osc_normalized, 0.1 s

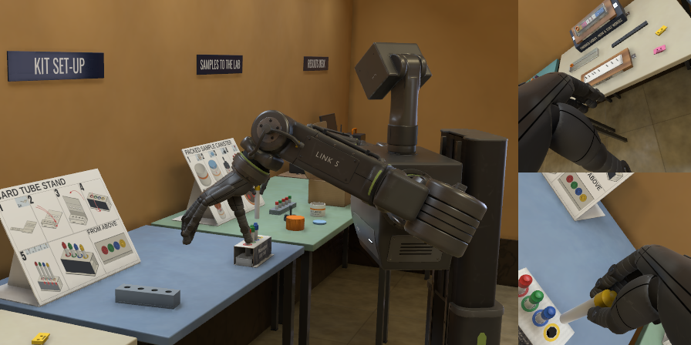R 305 -587 203, 1 1 -100, 99 -16 1, 6, tips 13 28 104, 20 47 106, 5 46 105, -9 36 47, -18 35 42. L 460 337 302, -1 1 -100, -99 15 1, 81, tips 12 10 103, 18 -89 104, 3 -90 105, -10 -90 102, -24 -88 86. Base. Camera 513 1496 605, -10 -98 -16, -99 10 2

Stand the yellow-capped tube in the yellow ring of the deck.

[-0.003, -0.005, -0.072, 0.002, -0.004, -0.020, 1.00, 0.000, 0.000, 0.000, 0.000, 0.000, 0.000, 0.000, 0.000, 0.000, 0.000, 0.000, 0.000, 0.000, 0.000, 0.000, 0.000, 0.000, 0.000, 0.000, 0.000, 0.000, -1.00, 0.000, 0.000, 0.000, 0.000, 0.000, 0.000, 0.000, 0.000, 0.000, 0.000, 0.000, 0.000, 0.000, 0.000, 0.000, 0.000, 0.000, 0.000]
